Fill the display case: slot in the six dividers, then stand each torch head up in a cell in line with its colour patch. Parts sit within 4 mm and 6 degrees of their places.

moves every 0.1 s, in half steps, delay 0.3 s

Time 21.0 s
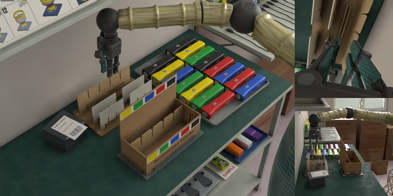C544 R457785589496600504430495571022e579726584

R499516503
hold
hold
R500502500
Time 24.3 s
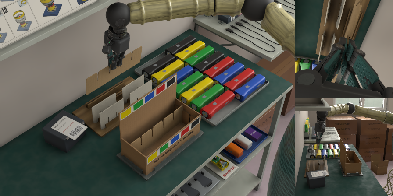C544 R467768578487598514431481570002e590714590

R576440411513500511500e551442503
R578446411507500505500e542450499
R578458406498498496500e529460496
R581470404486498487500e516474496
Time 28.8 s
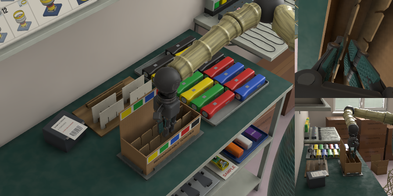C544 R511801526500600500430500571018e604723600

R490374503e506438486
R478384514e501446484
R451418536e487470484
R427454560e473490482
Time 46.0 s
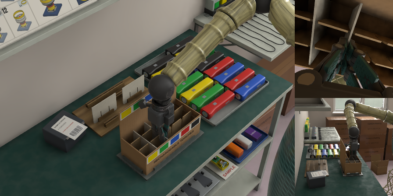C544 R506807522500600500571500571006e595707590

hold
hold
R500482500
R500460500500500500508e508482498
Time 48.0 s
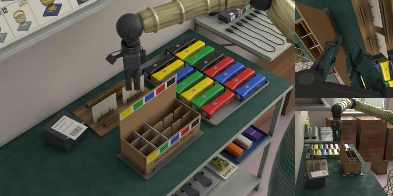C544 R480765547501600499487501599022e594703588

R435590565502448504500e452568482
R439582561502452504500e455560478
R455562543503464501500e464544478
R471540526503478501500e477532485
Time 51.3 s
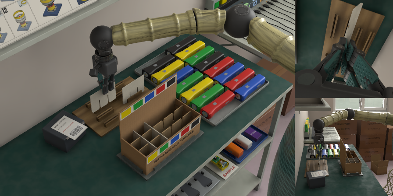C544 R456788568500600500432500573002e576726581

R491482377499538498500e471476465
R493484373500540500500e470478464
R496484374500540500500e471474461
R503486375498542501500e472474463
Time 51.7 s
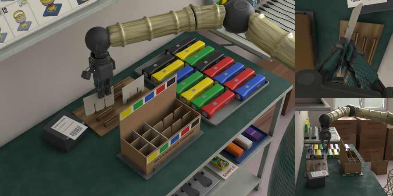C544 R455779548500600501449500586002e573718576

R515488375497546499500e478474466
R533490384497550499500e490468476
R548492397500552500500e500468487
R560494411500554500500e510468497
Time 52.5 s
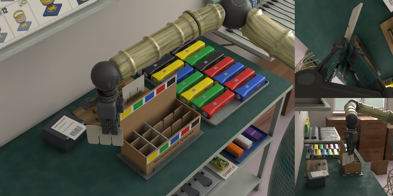C544 R466775499499600501517499599002e566705564

R594500551497534499500e578474563
R591498581497528499500e592482574
R589498594499522498500e598488573
R587498599501520497500e604492570
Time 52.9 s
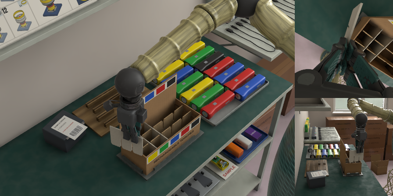C544 R485775495499600501549499587002e574697568

R584500598501520497500e605494565
R583502595499518498500e604498559
R576506587499516498500e598502551
R553514560501512497500e565506534
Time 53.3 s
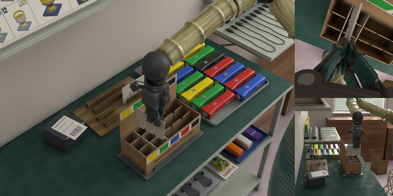C544 R503775514499600500563500578002e594693584

R528522533
R507518514502502499500
R500506504
hold
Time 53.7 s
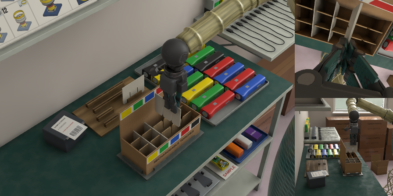C544 R517777529500600500571500571002e613694595

hold
R496508505
R493516508
R495528507
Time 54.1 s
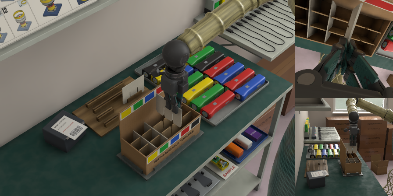C544 R517779531500600500571500570002e614694596

R499536503e494522505
R500540500e492526506
R500542500e491522505
R499548498e489522505
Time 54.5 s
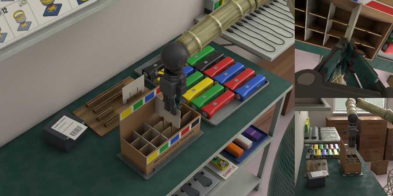C544 R516783532500600500571500570002e614696596

R499558498e487528505
R500562500e487530505
R500560500e487532505
R502548499e488526504
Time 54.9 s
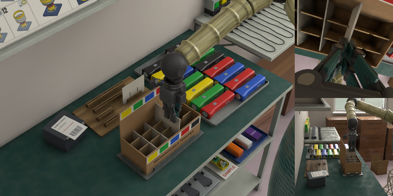C544 R516793532500600500571500571002e611701597

R499538498
R499522498
R500506500500500500510
R502500499500500500508
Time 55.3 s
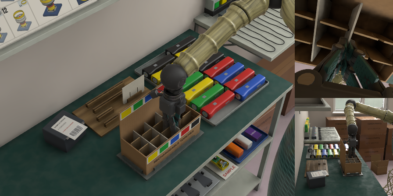C544 R516805532500600500571500570002e609707598

R500500500
hold
hold
hold
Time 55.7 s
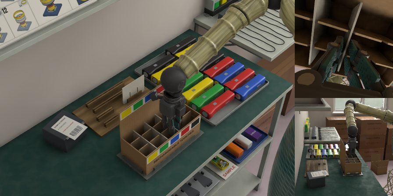C544 R516807532500600501571500571014e608708598

hold
R500482500
R500460500500500500508e511482499
R502426499500496500500e519468497
R502398499500492500500e527454495
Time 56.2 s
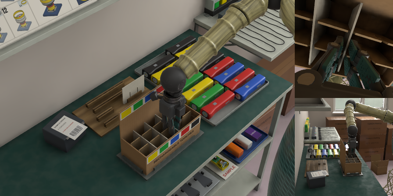C544 R516807532500600501571500571014e608708598

R504378503500482500500e533446494
R505374504500472500500e533450494
R500376513500464500500e530456493
R493384526500458500500e527468495
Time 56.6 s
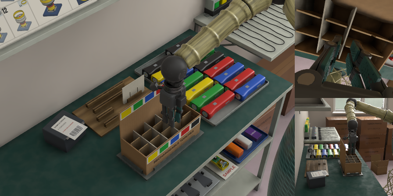C544 R516792532500600501569500572022e612701597

R479416551499452498500e517492502
R462450576499448498500e504514507
R449486594500446500500e492532511
R443508604500446500500e486542512
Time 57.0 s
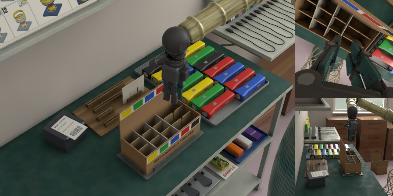C544 R517765535499600500549500587022e619692596

R445528603502446499500e480550513
R447548599503446501500e477554512
R450568595501446502500e477562512
R454582594501446502500e476566510
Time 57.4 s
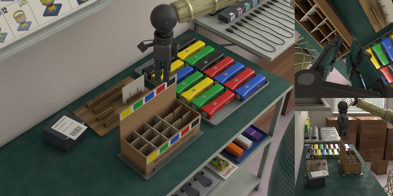C544 R508759550500600500516501599022e618698599

R455590591503446501500e471564506
R455590588503448501500e470562502
R456586585503450501500e470560499
R460578579503454501500e471558497
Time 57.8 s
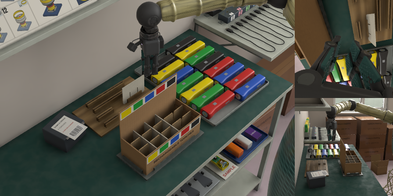C544 R496772574501600499471501596022e613710601

R470560560501464502500e478540496
R481540537502478504500e483526498
R490518516504490503500
R497508504503496501500
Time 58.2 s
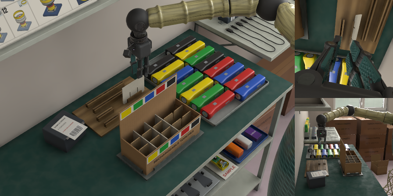C544 R487789592501600499438501579022e606723600

R500502500
hold
hold
R500512500
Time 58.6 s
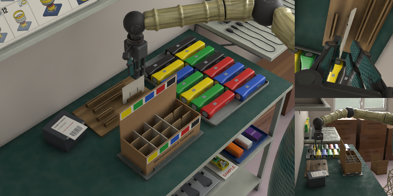C544 R484795597500600500430500572022e604727600

R500526500
R500540500
R500546500e499528503
R501542497
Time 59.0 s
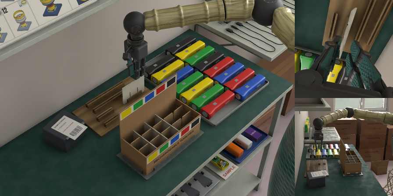C544 R484796597500600500430500571022e604727600

R501532497
R500516500
hold
hold
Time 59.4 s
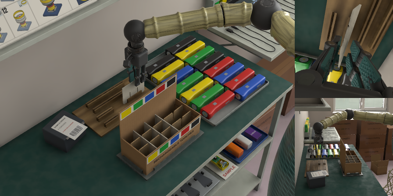C544 R484805597501600500430500571022e603732600

R499498498500500500478
R499498498
hold
hold
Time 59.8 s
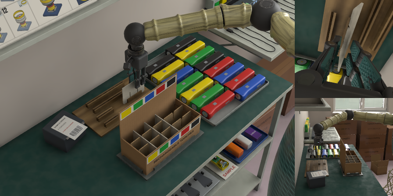C544 R484807597500600500430500571022e603732600

hold
hold
R500484500
R500466500
R502442499e504476500
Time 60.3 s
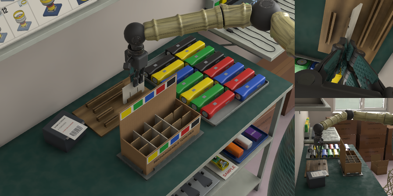C544 R484807597500600500430500571002e603732600

R504424498e506466499
R512408496500504500500e512456501
R527404491500512500500e530448505
R561424480500526500500e558452517
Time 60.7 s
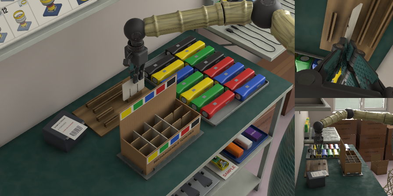C544 R484800597500600500430500571002e604729600

R594452469499540498500e588460527
R614472464497548499500e606472531
R619478461497552499500e609476527
R618482455499554498500e605474520
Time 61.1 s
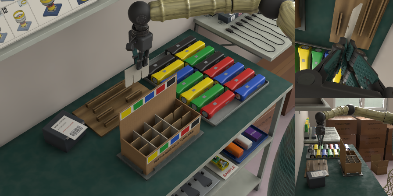C544 R491782595500600501438499578002e611719602

R612486447498554496500e595476514
R602490441496554497500e583480509
R593492436497554499500e574482504
R585496429499554498500e562484502
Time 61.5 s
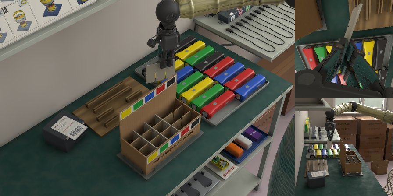C544 R513777588499600501466499594002e634712608

R578500424499556498500e548482498
R560502420496556497500e532482497
R538502417497554499500e506480495
R495502415499550498500e459474490
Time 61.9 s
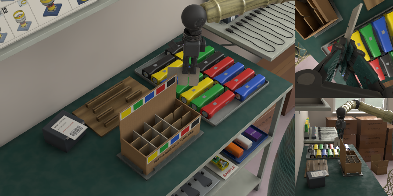C544 R537775574499600501510499599002e651708610

R452502415499548498500e415470483
R422504419497542499500e391474477
R416506429498534501500e392480474
R439516451498524501500e418496481
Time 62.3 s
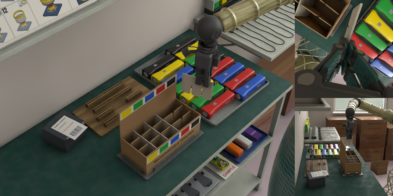C544 R545775557499600501548499588002e652703608

R465522475498514501500
R486516491
R497506499501500502500
hold
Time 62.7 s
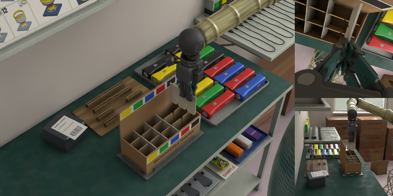C544 R529776542501600501569499572002e630699603

hold
R496506505
R491514509
R492526506
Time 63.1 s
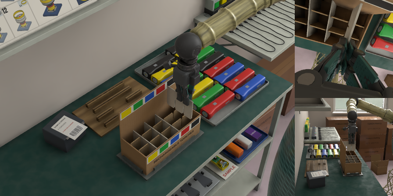C544 R528779541500600501571500571002e628699603

R496534502e494520505
R500540500501500502500e495526507
R500542500e495524507
R500550500e491524505
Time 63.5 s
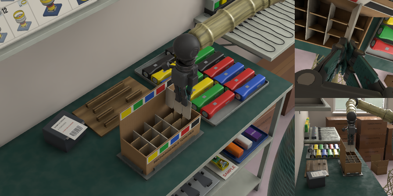C544 R526782542500600500571500571002e627701603

R499558498e489528505
R499562498e487530505
R500560500e489530505
R500552500e491528505
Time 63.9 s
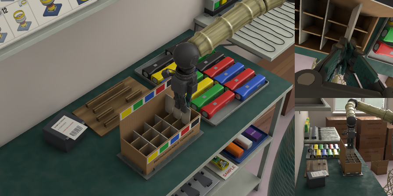C544 R526791542499600501571500571002e626706604

R500538500
R499522498
R501508497500500500510
R502502499500500500508
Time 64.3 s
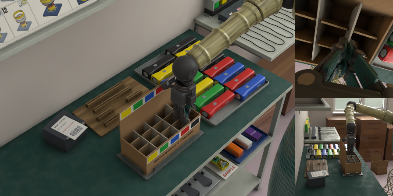C544 R526804542499600501571500571002e623712605

R500500500
hold
hold
hold
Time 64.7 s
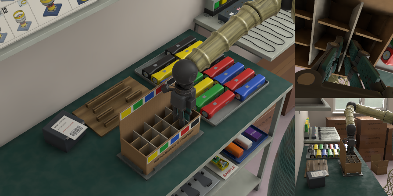C544 R526807542500600501571500571016e622714605

R500482500
R500460500500500500508e508482498
R503426496e516466496
R508404494500500500527e523452493
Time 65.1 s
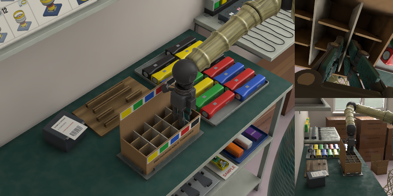C544 R526807542499600501571500571014e622714605

R524402499503496496500e532446492
R544416511507490492500e540450495
R567438542514480488500e555456498
R582452572520472483500e567462499
